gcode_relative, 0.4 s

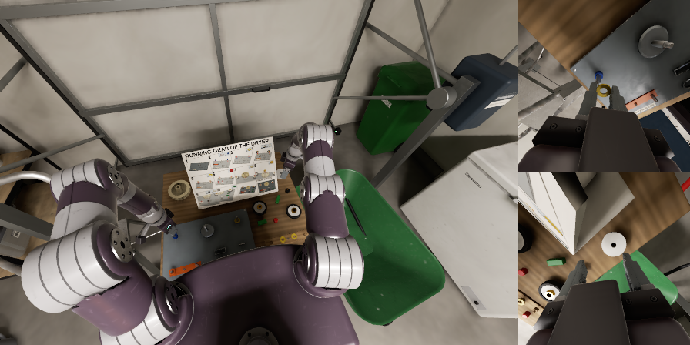R 562 -302 85, 7 17 -98, 86 -51 -2, 68. L 375 268 112, 0 -1 -100, -73 -68 1, 26. Base. Camera 14 -18 916, 56 -15 -82, -25 -97 0

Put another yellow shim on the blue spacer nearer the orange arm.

T1 G91 G1 X17.5 Y2.0 Z-23.3 A0.4 B0.0 C2.0 S68.1
T2 G91 G1 X2.8 Y7.3 Z-14.1 A0.0 B0.0 C0.0 S17.7
